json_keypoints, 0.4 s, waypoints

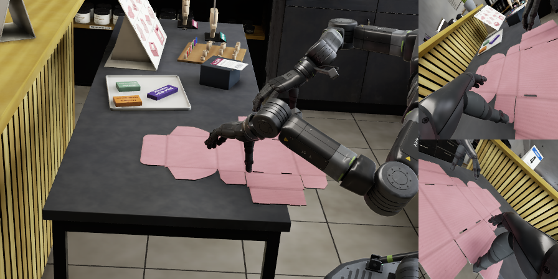R 473 84 860, 15 15 -98, 68 70 21, 96, tips 15 -12 123, 21 106 124, 4 106 125, -13 107 122, -28 104 102. L 504 421 863, 17 -12 -98, -81 54 -20, 96, tips 33 2 125, 22 -113 121, 4 -111 125, -13 -108 121, -28 -104 102. Base. Camera 121 1846 1614, 27 -86 -43, -94 -33 7
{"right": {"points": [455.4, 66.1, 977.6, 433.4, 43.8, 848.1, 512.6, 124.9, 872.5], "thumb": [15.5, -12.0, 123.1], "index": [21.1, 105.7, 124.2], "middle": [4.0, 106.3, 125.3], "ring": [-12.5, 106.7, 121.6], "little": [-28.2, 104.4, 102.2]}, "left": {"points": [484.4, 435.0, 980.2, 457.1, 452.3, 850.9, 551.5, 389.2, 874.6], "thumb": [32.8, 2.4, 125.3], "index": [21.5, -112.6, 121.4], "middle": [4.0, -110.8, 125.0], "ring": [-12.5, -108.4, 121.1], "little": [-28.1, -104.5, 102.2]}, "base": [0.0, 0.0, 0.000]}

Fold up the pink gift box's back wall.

{"right": {"points": [455.8, 66.3, 977.3, 433.6, 43.8, 847.8, 512.8, 125.0, 872.1], "thumb": [15.5, -12.0, 123.2], "ring": [-12.6, 106.7, 121.6]}, "left": {"points": [484.6, 435.3, 980.0, 485.1, 433.9, 857.6, 523.7, 408.1, 867.3], "thumb": [56.3, -103.4, 74.9], "index": [26.6, -141.9, 99.2], "middle": [3.9, -149.8, 105.7], "ring": [-17.3, -140.1, 102.8], "little": [-39.6, -121.4, 87.8]}, "base": [0.2, 0.1, 0.000]}
